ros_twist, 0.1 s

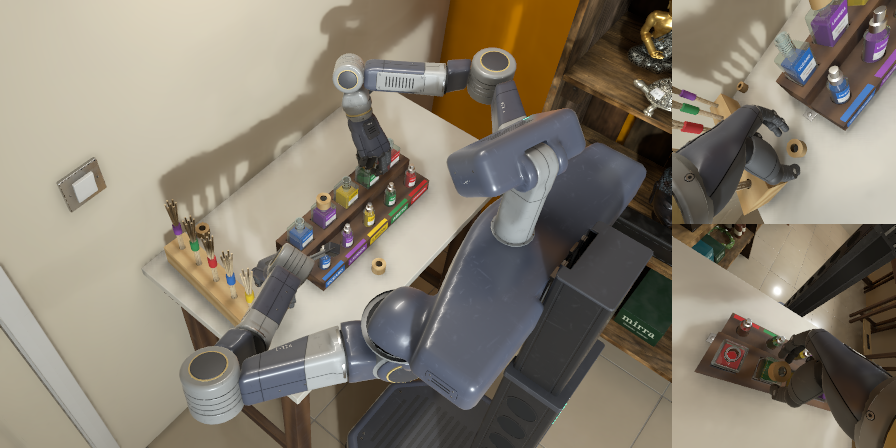R 478 -227 138, 22 -4 -97, -96 17 -22, 43, tips 15 18 124, 24 76 125, 6 75 125, -10 40 66, -21 39 60. L 425 132 50, -13 5 -99, -93 35 14, 55, tips 15 -12 125, 24 -82 126, 6 -82 125, -10 -40 66, -21 -39 59. Base. Camera -169 692 1382, 38 -47 -80, -77 -64 1

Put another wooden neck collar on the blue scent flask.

right_twist: {linear: {x: 0.002, y: 0.000, z: -0.005}, angular: {x: 0.00, y: 0.00, z: 0.00}}
right_gripper: {position: 0.041}
right_thumb: {thumb_x: 0.001, thumb_y: 0.024, thumb_z: 0.000}
right_index: {index_x: 0.000, index_y: -0.020, index_z: 0.000}
right_middle: {middle_x: 0.000, middle_y: -0.020, middle_z: 0.000}
right_ring: {ring_x: 0.000, ring_y: 0.000, ring_z: 0.000}
right_little: {little_x: 0.000, little_y: 0.000, little_z: 0.000}
left_twist: {linear: {x: 0.000, y: 0.000, z: 0.000}, angular: {x: 0.00, y: 0.00, z: 0.00}}
left_gripper: {position: 0.056}
left_thumb: {thumb_x: 0.000, thumb_y: 0.000, thumb_z: 0.000}
left_index: {index_x: 0.000, index_y: 0.000, index_z: 0.000}
left_middle: {middle_x: 0.000, middle_y: 0.000, middle_z: 0.000}
left_ring: {ring_x: 0.000, ring_y: 0.000, ring_z: 0.000}
left_little: {little_x: 0.000, little_y: 0.000, little_z: 0.000}
cmd_vel: {linear: {x: 0.000, y: 0.000}, angular: {z: 0.00}}
